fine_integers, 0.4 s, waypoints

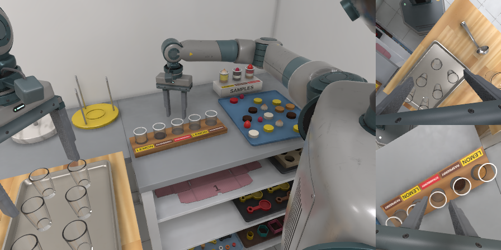R 563 -467 111, 1 0 -100, 100 9 1, 54. L 551 112 315, 0 0 -100, 0 100 0, 128. Base. Camera 182 308 637, 33 -76 -56, -93 -37 -4
56309,-46678,11053,21156,23157,102,5435,55053,11205,31513,8,-31407,-7,12800,0,0,0

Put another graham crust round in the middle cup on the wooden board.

44163,-57554,11165,21210,23204,-17,5435,55081,11219,31502,11,-31419,1,12800,1,5,4
